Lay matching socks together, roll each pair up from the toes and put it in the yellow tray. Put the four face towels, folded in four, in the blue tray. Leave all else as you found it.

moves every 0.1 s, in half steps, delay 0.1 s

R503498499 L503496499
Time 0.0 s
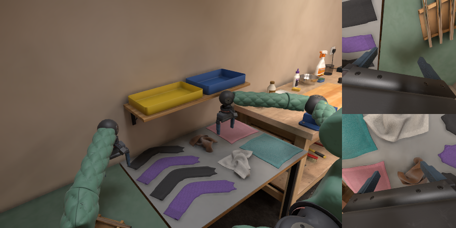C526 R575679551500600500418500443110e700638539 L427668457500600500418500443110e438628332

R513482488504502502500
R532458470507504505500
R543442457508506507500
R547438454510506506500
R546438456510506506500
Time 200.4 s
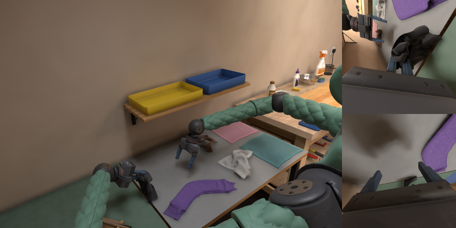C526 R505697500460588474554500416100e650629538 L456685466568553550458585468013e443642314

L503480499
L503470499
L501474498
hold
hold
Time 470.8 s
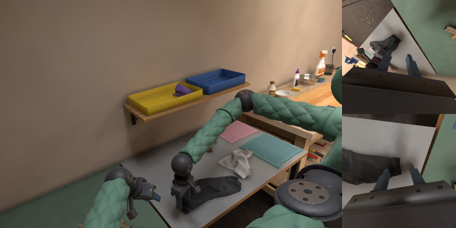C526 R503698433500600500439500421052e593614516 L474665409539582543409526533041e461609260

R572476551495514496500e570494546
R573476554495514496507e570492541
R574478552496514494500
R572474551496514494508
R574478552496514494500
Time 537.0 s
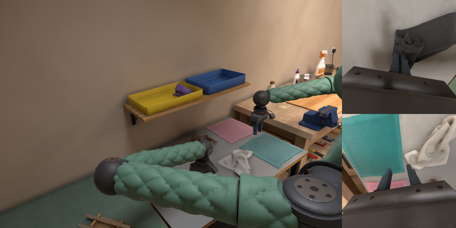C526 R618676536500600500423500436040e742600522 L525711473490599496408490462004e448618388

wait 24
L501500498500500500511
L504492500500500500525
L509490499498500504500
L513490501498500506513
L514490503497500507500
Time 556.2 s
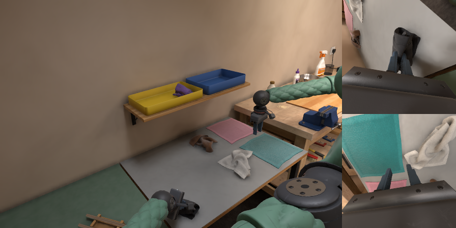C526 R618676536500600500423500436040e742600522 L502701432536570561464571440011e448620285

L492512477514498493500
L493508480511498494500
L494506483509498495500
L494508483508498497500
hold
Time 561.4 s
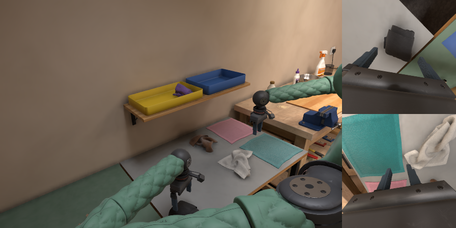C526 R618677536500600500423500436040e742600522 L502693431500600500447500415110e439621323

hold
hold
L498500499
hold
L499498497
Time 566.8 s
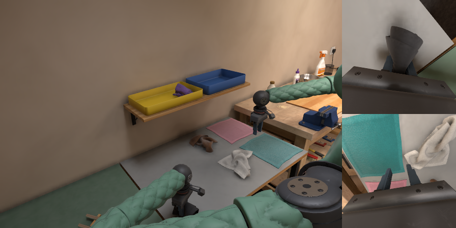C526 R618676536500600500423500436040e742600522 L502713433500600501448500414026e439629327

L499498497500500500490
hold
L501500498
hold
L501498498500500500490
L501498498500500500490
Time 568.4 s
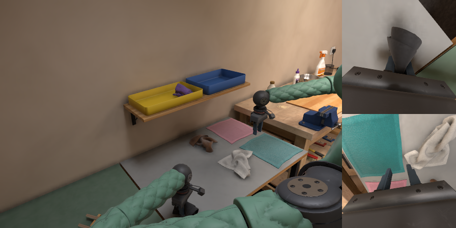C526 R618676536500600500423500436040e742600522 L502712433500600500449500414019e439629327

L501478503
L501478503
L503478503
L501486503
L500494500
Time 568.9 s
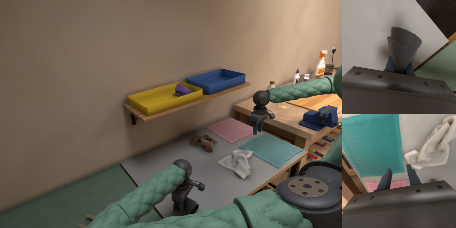C526 R618676536500600500423500436040e742600522 L502707434500600500449500414019e439627327

hold
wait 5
L503468503500510500500
L504438510500520500500e495476517
L507422516500522500500e494464526
L507426516500522500500
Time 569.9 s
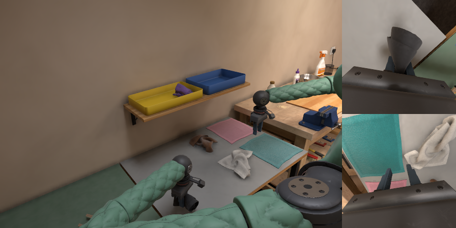C526 R618676536500600500423500436040e742600522 L502701435500600501443500418019e438625329

L507426516500524500500
L506426517500524500500
L505422524501528503500
L504420532502534505500
L504420534503536508500e497464544
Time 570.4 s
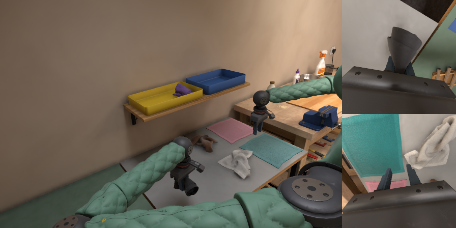C526 R618676536500600500423500436040e742600522 L504681441499600501427500432018e437617334

L503420536503536508500
L505418536506536507500
L505420536504536506500
L503420536503536508500
L503418536505538509500e503462540
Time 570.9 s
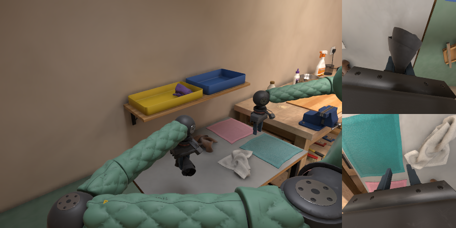C526 R618676536500600500423500436040e743601522 L505661451494600506409497458018e437608343

L505420535506536507500
L505420535504536506500
L505420536503538508500
L503420536505536509500
L502418538503534508500e508466540
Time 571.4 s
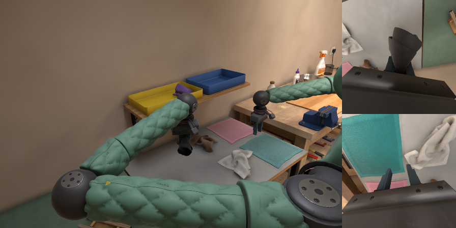C526 R618676536500600500423500436040e743600522 L506640461491599512401492490018e438598352

L500416537503530510500e511460543
L498416536503528510500e512462544
L500416537501530509500e512464544
L500416537501530509500e514464545
L500414537502528512500e513466542
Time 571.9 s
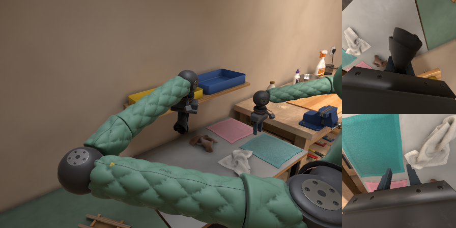C526 R618676536500600500423500436040e743600522 L506618472488598517403485518018e441587362

L500414537502528512500e517462544
L498416536501530509500
L500416537501530509500
L498416536502530512500
L500414537502530512500
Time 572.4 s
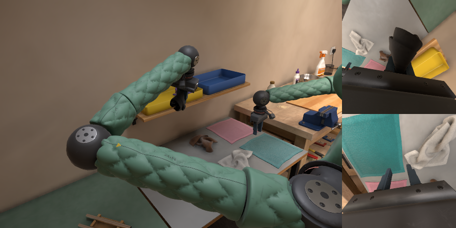C526 R618676536500600500423500436040e743600522 L506596483485596522412477542018e445577371

L497420540503528510500e522466541
L482452555501522509500e519480542
L465482574501520509500e518498551
L455500583501518509500e517510554
L455500583501516507500e519508555
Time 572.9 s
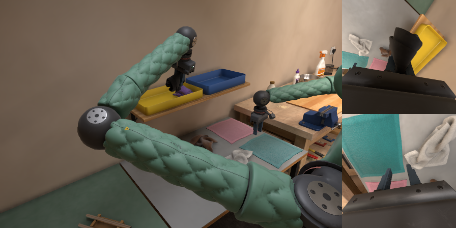C526 R619676536500600500423500436040e742600522 L503581497482595526426470560018e451570381

L455500583501516507500e520508556
L456500581501518509500e523508559
L457500584501518509500e526508563
L457500584503516508500e527510561
L455502583503516508500e531508562
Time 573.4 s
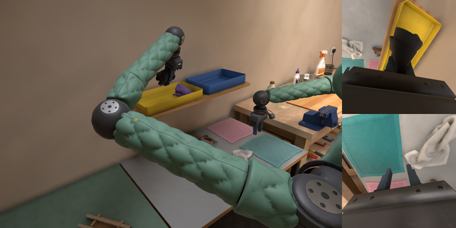C526 R618676536500600500423500436040e743600522 L492581521480594528438466571018e456570394

L457506580501516507500e533508563
L468528558500510506500
L479554535499504502500
L483570521
L484570519498502499500
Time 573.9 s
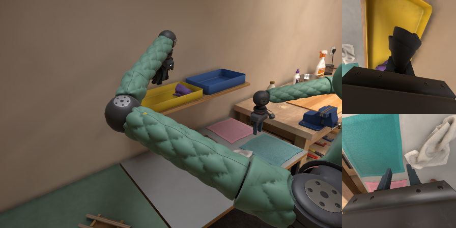C526 R618676536500600500423500436040e742600522 L483588539479593530446464576018e461573405

L485568520498502499500
L488564519498502499500e508534527
L492540510
L497510501500500500500
hold
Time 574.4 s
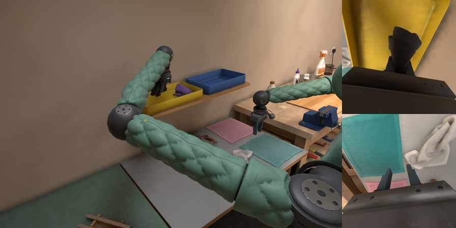C526 R618676536500600500423500436040e743600522 L479605544480594528446466577018e461581408

hold
hold
hold
hold
L498496495
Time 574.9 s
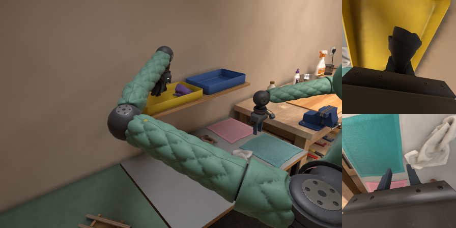C526 R618676536500600500423500436040e743600522 L479605544480594528446466577018e461581408

hold
hold
hold
hold
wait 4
L502508494500502500500
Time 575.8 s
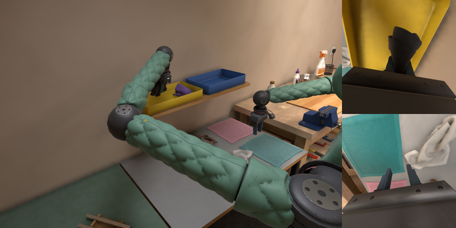C526 R618676536500600500423500436040e743600522 L479605544480594528446466577018e460581408

L504520491498502499500
L505528489
L505526487498502499500
L507528488498502499500
L507526488498502499500
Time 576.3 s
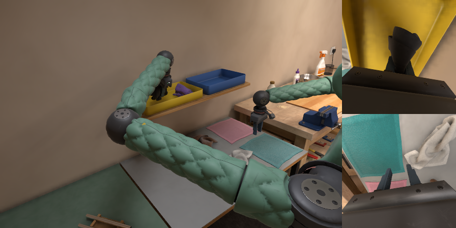C526 R618676536500600500423500436040e743600522 L480611542481594527446467577018e459584407

L507526488498502499500
L506522490498502499500
L503514493
hold
L500498496
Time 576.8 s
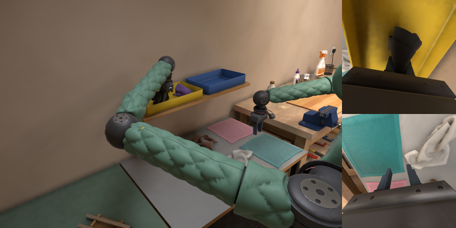C526 R618676536500600500423500436040e743600522 L482617541482595526446468578018e458587406

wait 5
L500496496498500499510
L500496496497500497509
L500496496495500496509
L499496497495500496500
L501494498497500497516
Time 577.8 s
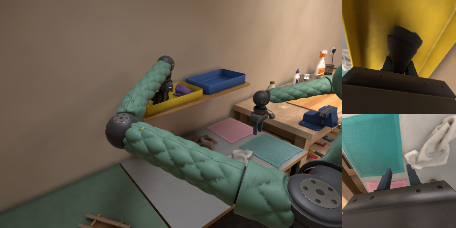C526 R618676536500600500423500436040e743600522 L482617541484596524445471578031e458587406

hold
L500494496498500499510
Le510498517
L499494497498500499509
L499496497498500499500
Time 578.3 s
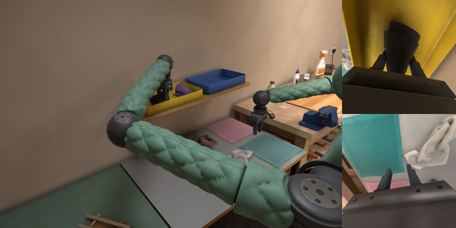C526 R618676536500600500423500436040e743600522 L482616541485597522445474579057e459587407

L501496498498500499510
L499496497499500497500
L500494496499500497510
hold
L500494496498500499510
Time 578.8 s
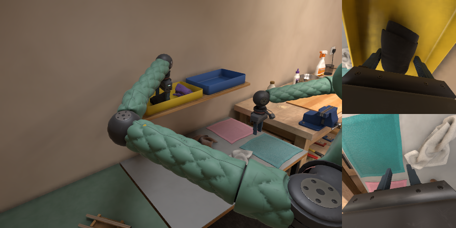C526 R618676536500600500423500436040e743600522 L482616541487597520444476579086e459586408

L499494497496500498500
L499494497496500498510
L499496497
L499492497
L500472496
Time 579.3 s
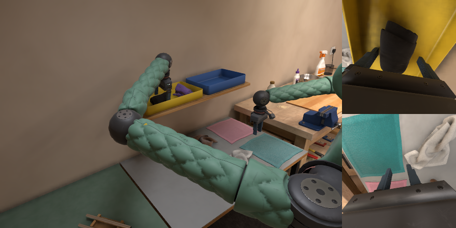C526 R618676536500600500423500436040e743600522 L481615541488598518444478580106e460586409

L500452496504500502505
L502442496
L500438496506500502500e514472512
L495436491507500505500
L491428485510500506500
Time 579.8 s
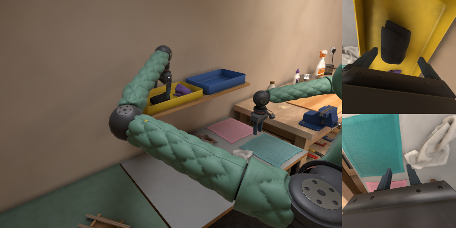C526 R618676536500600500423500436040e743600522 L482604541487597520444476579110e461580409

L490424483510500506500
L488424482510500508500
L489424485510500508500
L491430485510500506500e506474496
L494454489
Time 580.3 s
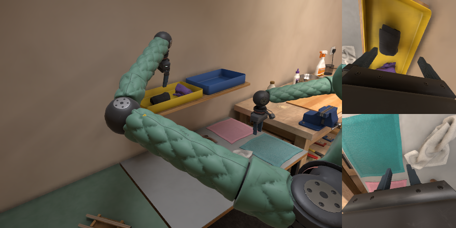C526 R618676536500600500423500436040e743600522 L479586538480594528446465577110e461572404

L497482492
hold
hold
R497498490 L524500467497510501492
R496498483 L549502438494518504484
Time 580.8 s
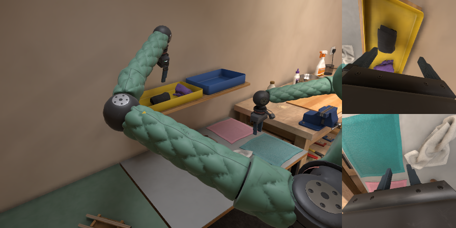C526 R618676536500600500423500436040e743600522 L478580537479593531447463576110e461569403

R494498478500502500500 L559500423492522503500e485502474
R493498480 L559500423490522503492
R494500483 L559502423490522503500
R493500484 L558506426490522503492
R493500484 L558506426490524503500e489508480
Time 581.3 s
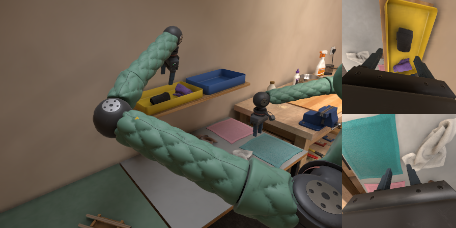C526 R617677532500600500423500437040e741600522 L492581519481594528463466587086e456570393

R492498482500502500500 L558504426490524503492e492504484
R493498480 L559504423488524502500e493500484
R493498480 L561508425488524502494
R491502475 L556536452488526502500
R484504470500502500497 L554568479487528499493
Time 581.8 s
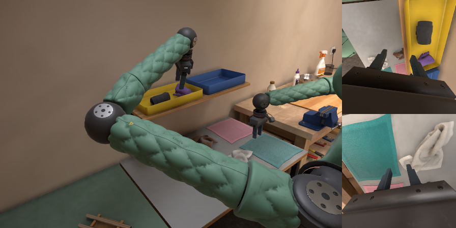C526 R615677528500600500422500437040e740600523 L508583501484596524484474595064e452569386

R482506469 L552586493487530499500
R482506469 L550586494487530499493e502540531
R482504465 L553586491487532499500e504538532
R482504465500502500500 L551582491489530500500
R482506465 L546582497492528499500
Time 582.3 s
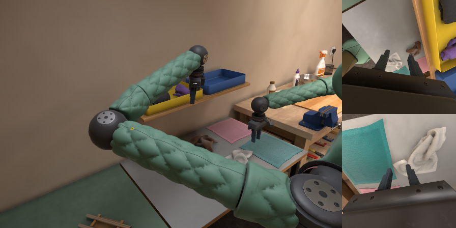C526 R611680520500600500421500438037e735601526 L521604498489598517510484598050e452578391

R481508466500502500500e467498517 L537582509492526499495
R478508469502502501497 L533582515493524497500
R478508469502502501500 L533584515494524498500
R479508468500502500500 L531582515494522498500
R479506468500502500500 L533578514494522498495e517546539
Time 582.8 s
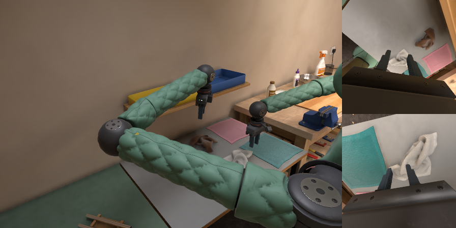C526 R606682512500600500420500440036e728601529 L532627501493599512533491594045e454590400

R479508468500502500500 L535582514494524498500e518546540
R480510468500502500500 L533580514494524498500e516546535
R479510468 L533582514494524498500
R480508470500502500500 L531580513494524498495
R479508468e462502515 L533582515494524498500
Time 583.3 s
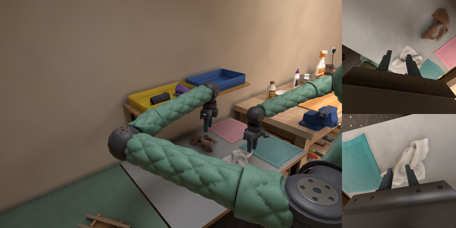C526 R600686505500600500419500441034e720602533 L541649505497600507552496585040e458601408

R479508468500502500497e462500515 L533580515494522498497
R479508468500502500500 L533580514494524498500
R479508468500502500500 L533580514494524498500
R476512469 L533572515496520498500
R475512471 L530562517500516500500
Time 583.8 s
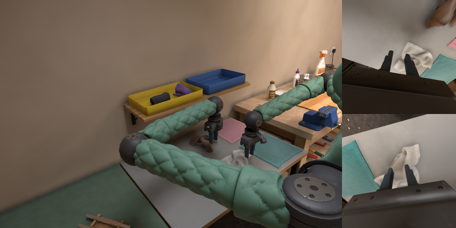C526 R595688497500600500418500443031e710603536 L550672510500600501570500572032e464614417

R475512471 L530560517502516501500e527534530
R475512471 L530560517502516501500
R475512471e457508511 L528560516500516500500
R477512471 L529554514501514498500
R484506481 L518532509
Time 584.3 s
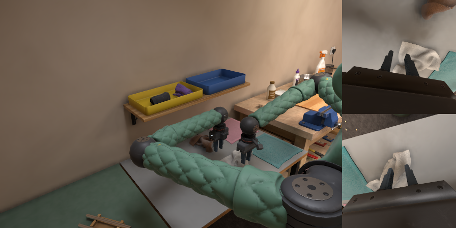C526 R588692490500600500418500443031e699605539 L558689515500600500580500560032e470622424

R495500491 L506510502502504501500
hold
L500496496500500500500
hold
L499496497
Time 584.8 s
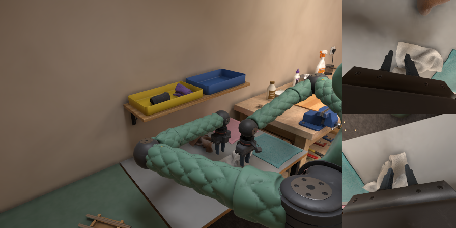C526 R586694488500600500418500443031e696606539 L560693516500600500582500557032e472625426

R497498497
hold
hold
R499496497
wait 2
R496524494503502497496 L506524500500500500497
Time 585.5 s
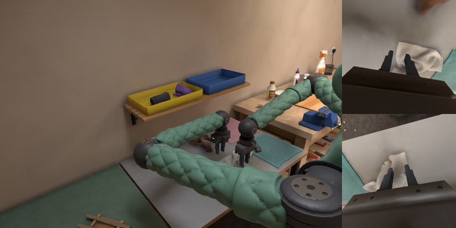C526 R586694488500600500418500443031e695606540 L560693516500600500582500557032e472625426

R493550491504502495494 L512550503
R493566491505500493500 L515566506
R494560493506500491500e455528505 L512558507e519532512
R496544494 L510546502
R498526495 L503526499
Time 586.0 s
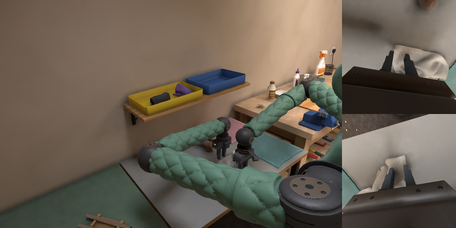C526 R585706487505600503418506443025e687612541 L563706518500600500582500557029e476632428

R500518496 L500518496
R499516497 L500518496502500501497
R499518497 L499518497500500500497
R501520498 L498518499
R501516498500500500497 L500510500
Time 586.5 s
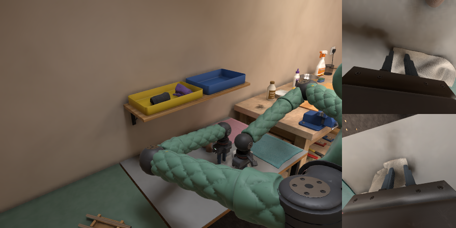C526 R584711486506600504418507443026e685615541 L563712518500600500582500557027e477635428

R501514498500498500496
R499514497497498501505 L499504497500500500497
L499504497
L499504497500500500497
L499504497500500500490
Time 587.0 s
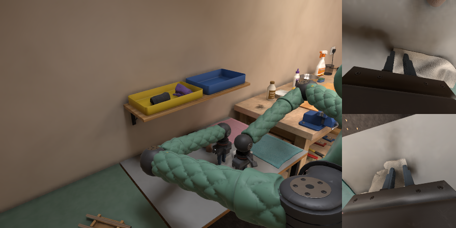C526 R584712486506600505418508443022e684615541 L563713518500600500582500557024e477636429

R500512496497500501505 L499504497500500500497
hold
hold
hold
R500512496497500503504 L499504497500500500496
